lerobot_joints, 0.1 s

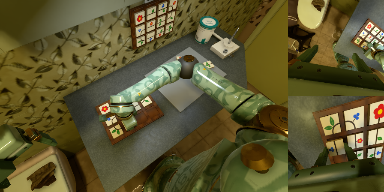R joints 87 18 -87 99 -136 112 -28, 440 -30 52, 1 0 -100, 96 -29 1, 51. L joints 135 43 -103 92 164 -128 95, 464 238 320, 0 0 -100, 0 -100 0, 110. Torso joints 341. Base. Camera 244 69 682, 33 -35 -88, -74 -67 -1
{"right_j1.pos": 87.4, "right_j2.pos": 17.8, "right_j3.pos": -87.1, "right_j4.pos": 99.0, "right_j5.pos": -135.6, "right_j6.pos": 111.5, "right_j7.pos": -28.5, "right_grip.pos": 46, "left_j1.pos": 134.7, "left_j2.pos": 42.7, "left_j3.pos": -103.1, "left_j4.pos": 92.1, "left_j5.pos": 163.8, "left_j6.pos": -127.9, "left_j7.pos": 95.0, "left_grip.pos": 100, "t1.pos": 340.8, "forward.pos": 0.0, "left.pos": 0.0, "turn_left.pos": 0.0}

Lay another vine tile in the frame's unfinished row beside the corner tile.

{"right_j1.pos": 86.9, "right_j2.pos": 17.9, "right_j3.pos": -87.3, "right_j4.pos": 99.1, "right_j5.pos": -135.8, "right_j6.pos": 111.1, "right_j7.pos": -28.3, "right_grip.pos": 43, "left_j1.pos": 134.7, "left_j2.pos": 42.7, "left_j3.pos": -103.1, "left_j4.pos": 92.1, "left_j5.pos": 163.8, "left_j6.pos": -127.9, "left_j7.pos": 95.0, "left_grip.pos": 100, "t1.pos": 340.8, "forward.pos": 0.0, "left.pos": 0.0, "turn_left.pos": 0.0}
